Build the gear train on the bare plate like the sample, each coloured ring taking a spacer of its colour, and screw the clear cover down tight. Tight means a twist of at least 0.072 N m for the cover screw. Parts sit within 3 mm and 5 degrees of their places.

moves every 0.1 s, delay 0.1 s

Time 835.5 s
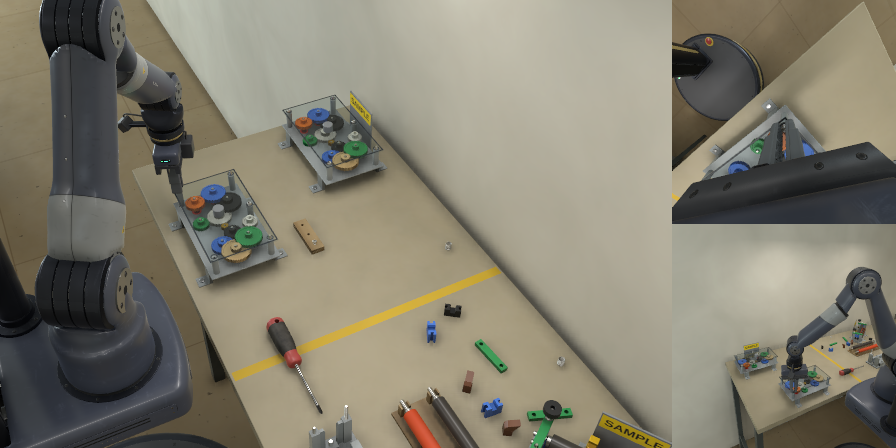C544 R420753536500600500504500600008e414630480

R501500498500554500500
R501500498500554500500
R501500498499555500500
R501500497499555499500
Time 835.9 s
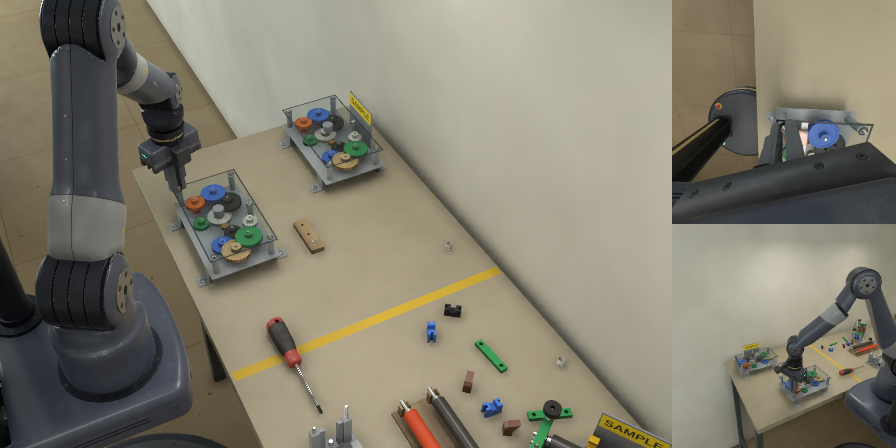C544 R420753536500600501576500565008e414630480

R501500497499554499500
R500500497499554500500
R500500497500554500500
R500500497500554500500
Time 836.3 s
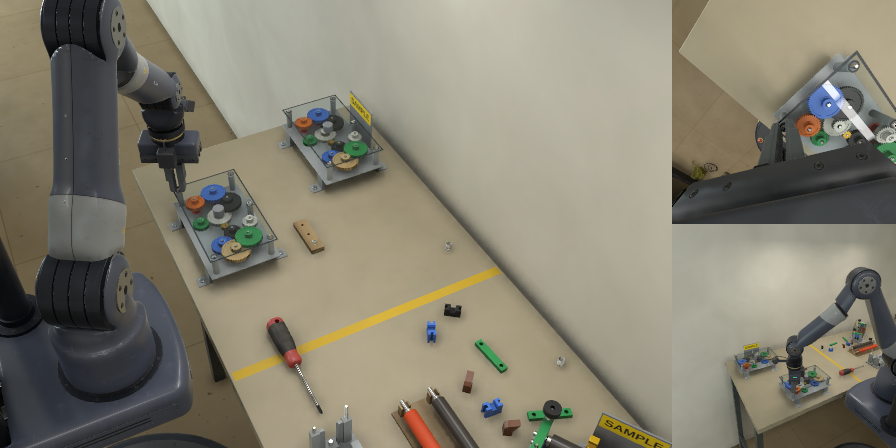C544 R420753536500600500599500487008e414630480

R500500497499555500500
R500500497499555500500
R499500497499554500500
R499500497499554500500
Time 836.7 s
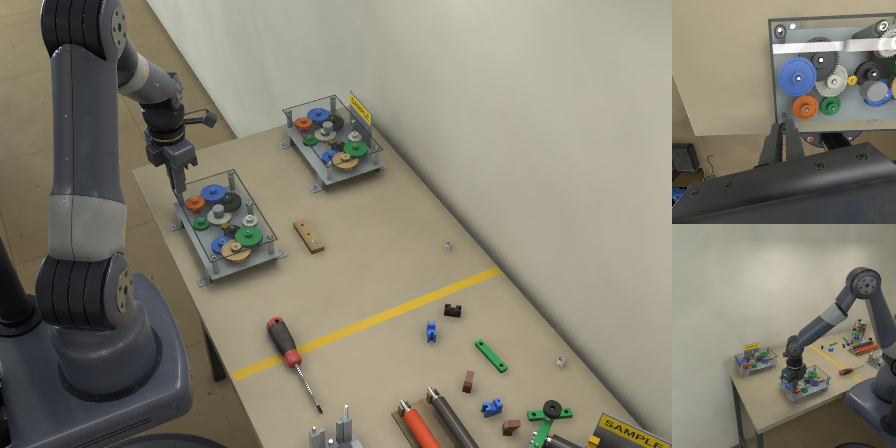C544 R420753536500600500558500418008e414630480

R499500498500554500500
R499500498500554500500
R499500498500555500500
R499500498500555500500
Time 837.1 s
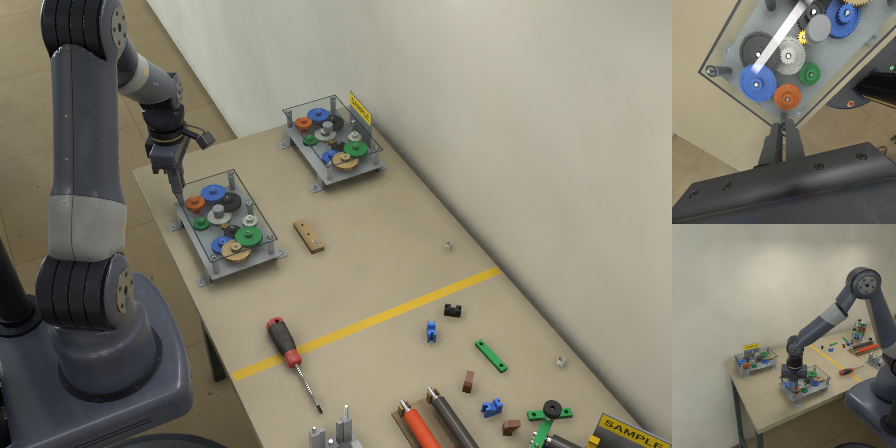C544 R420753536500600500479500402008e414630480

R499500498500554500500
R499500499499554500500
R499500499499554500500
R499500499500551499510
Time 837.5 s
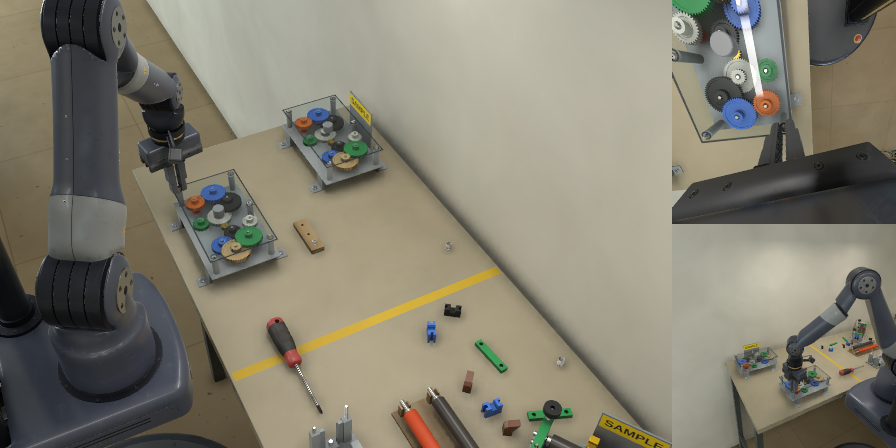C544 R420753536500600500414500449008e414630480

R500500499500531499508
R500499499500511500500
hold
hold
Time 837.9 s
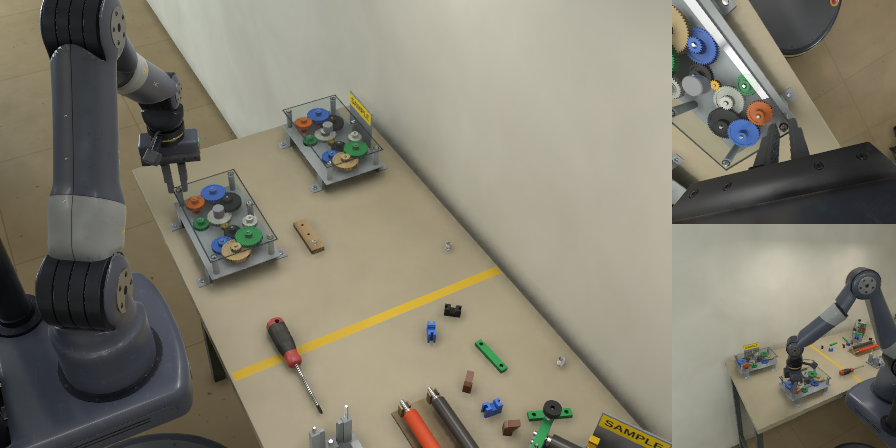C544 R420753536500600500401500485016e414630480

hold
R500500499500477500500
R500500499500454501500
R500500499500446501500
R500499499501445501500
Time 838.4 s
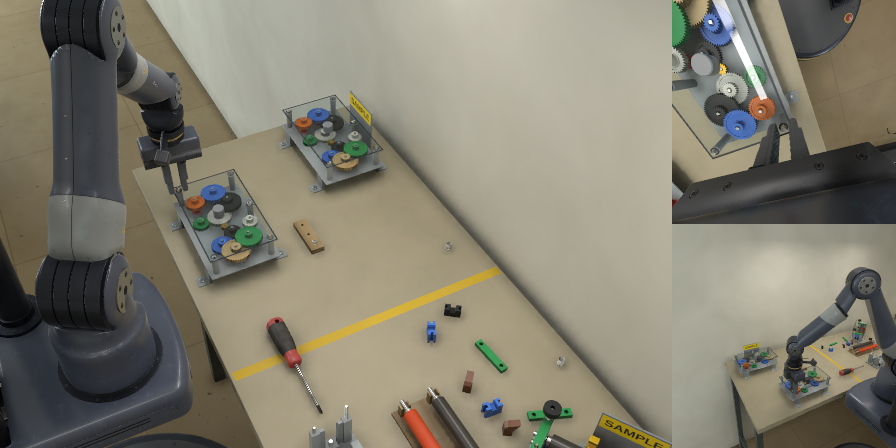C544 R420753536500600499412500453016e414630480

R500499499501445501500
R501499499500445500500
R501499500500445500500
R500499500500446501500
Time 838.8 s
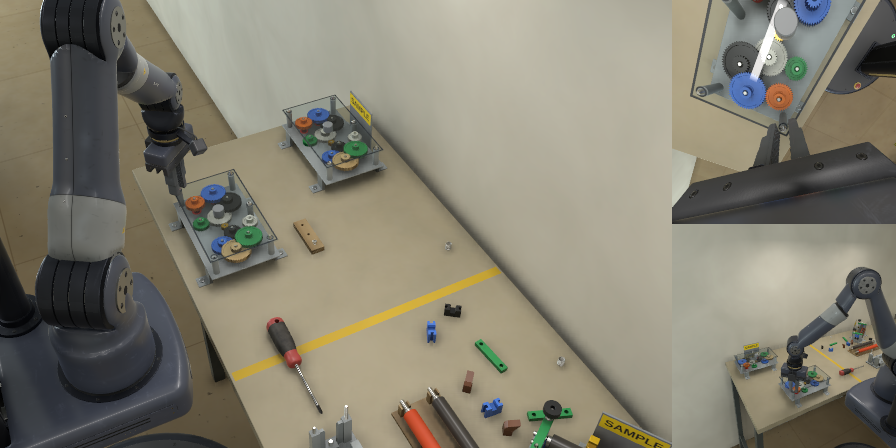C544 R420753536500600500475500403016e414630480

R500500499500446501500
R500500499500445500500
R500499499500445500500
R500499499500446501500
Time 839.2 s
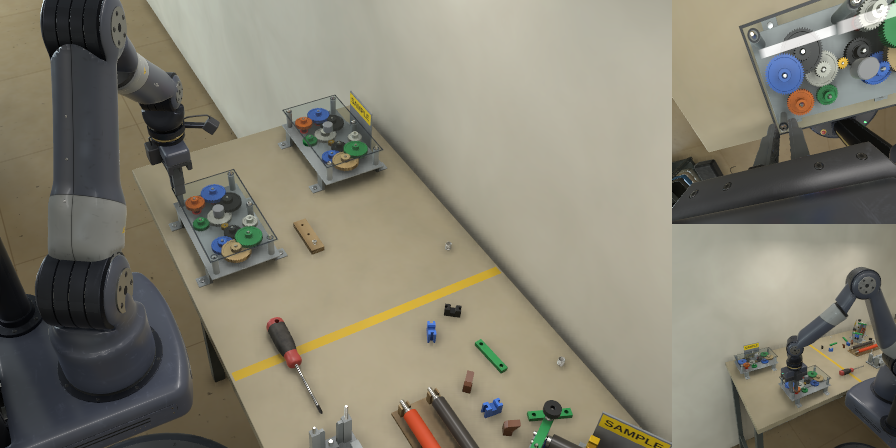C544 R420753536500600500555500416016e414630480

R500499499500446501500
R500500499500446500500
R500500499500445500500
R500500499500446501500
